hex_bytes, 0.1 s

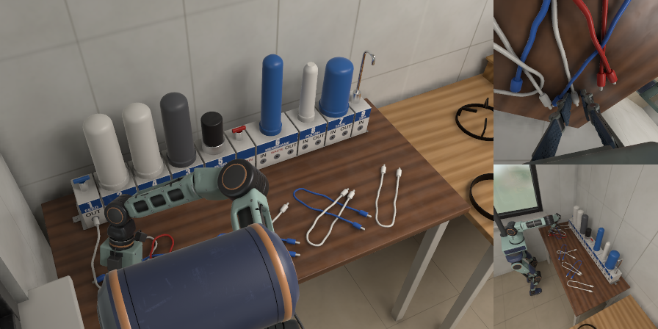R -354 1274 663, -10 90 -43, 97 0 -23, 23. Base. Camera 1298, -1 74 68, 100 1 0

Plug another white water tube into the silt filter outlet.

8077F67F680C80181AD52800800800
